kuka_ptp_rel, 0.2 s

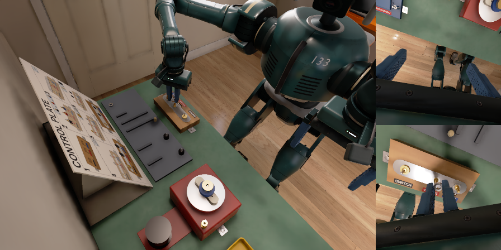R joints 102 66 -98 124 -84 90 -150, 371 -260 71, 0 0 -100, 47 -88 0, 15. L joints 149 42 -123 97 -48 97 -135, 403 223 295, 0 0 -100, 0 -100 0, 110. Torso joints 256. Base. Camera 762 209 678, -45 -44 -78, -74 67 5

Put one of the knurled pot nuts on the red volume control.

R: PTP_REL {A1 0.91, A2 -0.19, A3 -0.79, A4 0.55, A5 0.15, A6 -0.09, A7 -1.74}
R: GRIP(0.0)
L: PTP_REL {A1 0.03, A2 -0.06, A3 0.04, A4 -0.18, A5 0.06, A6 0.13, A7 -0.07}
SET_torso({t1 -1.0})
